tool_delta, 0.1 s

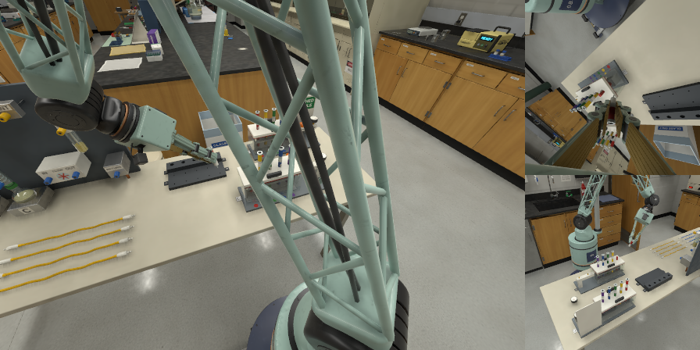R -178 420 499, 53 74 40, -83 38 41, 13. Base. Camera 682, 0 71 70, 100 0 0

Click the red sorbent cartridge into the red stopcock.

R483477514505501532487 B500500500
